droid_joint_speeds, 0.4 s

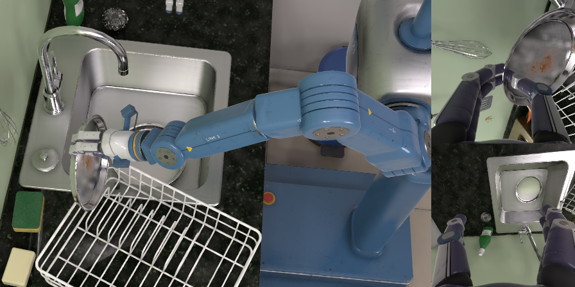R joints 151 -4 86 4 -65 -89, 580 -200 533, 0 0 -100, 1 100 0, 126, tips 0 -75 146, 12 74 147, -12 74 147. L joints 147 13 101 -39 14 35, 738 254 529, 84 -15 -53, -55 -16 -82, 0, tips 0 12 144, 12 -2 145, -12 -2 145. Torso joints 814. Camera 518 914 1842, -4 -47 -88, -99 -8 8

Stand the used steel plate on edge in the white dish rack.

[0.00, 0.00, 0.00, 0.00, 0.00, 0.00, 0.00, 0.000, 0.000, 0.000, 0.000, 0.000, 0.000, 0.000, 0.000, 0.000, -0.10, 0.41, 0.14, -0.41, 0.50, -0.65, 1.00, 0.000, 0.000, 0.000, 0.000, 0.000, 0.000, 0.000, 0.000, 0.000, 0.000]
